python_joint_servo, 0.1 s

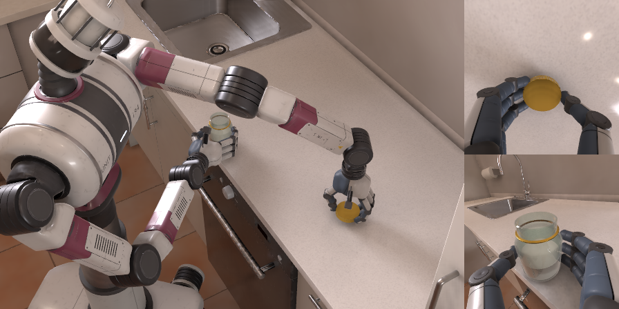R joints 27 -13 91 76 4 13 -66, 243 409 44, 10 97 -21, 99 -10 0, 65, tips 0 -45 145, 23 38 147, 0 38 147, -23 38 147. L joints 98 -15 -30 54 -139 53 161, 649 227 33, 0 0 -100, -100 3 0, 56, tips 0 38 145, 23 -28 146, 0 -35 147, -23 -28 146. Torso joints 339. Camera 716 -929 1419, -22 66 -72, 96 27 -4
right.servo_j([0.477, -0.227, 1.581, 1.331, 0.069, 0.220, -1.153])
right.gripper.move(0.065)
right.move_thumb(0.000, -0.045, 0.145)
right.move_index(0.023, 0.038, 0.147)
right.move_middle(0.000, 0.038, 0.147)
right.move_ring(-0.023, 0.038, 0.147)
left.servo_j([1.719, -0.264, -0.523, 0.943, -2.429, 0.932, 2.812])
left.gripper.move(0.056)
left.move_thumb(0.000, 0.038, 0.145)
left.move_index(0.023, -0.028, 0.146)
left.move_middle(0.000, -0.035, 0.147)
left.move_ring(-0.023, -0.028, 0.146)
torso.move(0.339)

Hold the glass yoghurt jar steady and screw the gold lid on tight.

right.servo_j([0.477, -0.227, 1.581, 1.328, 0.069, 0.218, -1.153])
right.gripper.move(0.050)
right.move_thumb(0.000, -0.009, 0.136)
right.move_index(0.023, 0.017, 0.143)
right.move_middle(0.000, 0.017, 0.143)
right.move_ring(-0.023, 0.017, 0.143)
left.servo_j([1.881, -0.285, -0.478, 1.161, -2.428, 0.896, 2.806])
left.gripper.move(0.041)
left.move_thumb(0.000, 0.018, 0.141)
left.move_index(0.023, -0.020, 0.144)
left.move_middle(0.000, -0.015, 0.143)
left.move_ring(-0.023, -0.018, 0.144)
